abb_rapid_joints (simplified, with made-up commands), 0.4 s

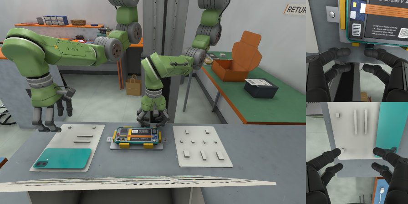R joints 26 -9 71 47 125 141 99, 476 -394 83, 0 0 -100, 100 0 0, 64, tips 18 -40 142, 18 40 142, -18 40 142, -18 -40 142. L joints -38 -12 58 58 132 132 -96, 408 -60 14, 0 0 -100, 7 -100 0, 23, tips 18 20 130, 18 -20 131, -18 -20 131, -18 20 131. Torso joints 743. Base. Camera 861 -71 440, -82 2 -57, 0 100 3
T_ROB_R: MoveAbsJ [26.4,-8.7,71.2,47.0,125.4,141.0,98.8], v10, fine, tool0;
T_ROB_R: g_MoveTo 64.2;
T_ROB_R: Set_thumb [18.4,-40.0,142.3];
T_ROB_R: Set_index [18.4,40.2,141.9];
T_ROB_R: Set_middle [-18.4,40.2,141.8];
T_ROB_R: Set_ring [-18.4,-40.4,142.1];
T_ROB_L: MoveAbsJ [-38.3,-12.3,58.4,58.4,131.6,131.9,-95.9], v10, fine, tool0;
T_ROB_L: g_MoveTo 23.4;
T_ROB_L: Set_thumb [18.4,19.8,130.5];
T_ROB_L: Set_index [18.4,-19.6,130.9];
T_ROB_L: Set_middle [-18.4,-19.6,130.8];
T_ROB_L: Set_ring [-18.4,20.0,130.7];
Set_torso [743.5];
Set_base [0.0,0.0,0.0];

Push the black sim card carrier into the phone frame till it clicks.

T_ROB_R: MoveAbsJ [26.3,-8.5,71.1,46.8,125.4,140.9,98.9], v10, fine, tool0;
T_ROB_R: g_MoveTo 64.5;
T_ROB_R: Set_thumb [18.4,-39.9,142.0];
T_ROB_R: Set_index [18.4,40.0,141.9];
T_ROB_R: Set_middle [-18.4,40.0,141.9];
T_ROB_R: Set_ring [-18.4,-40.7,142.2];
T_ROB_L: MoveAbsJ [-36.5,-8.0,56.5,55.3,132.4,130.6,-96.8], v50, fine, tool0;
T_ROB_L: Set_thumb [18.4,19.9,130.5];
T_ROB_L: Set_index [18.4,-19.7,130.8];
T_ROB_L: Set_middle [-18.4,-19.8,130.8];
T_ROB_L: Set_ring [-18.4,20.1,130.6];
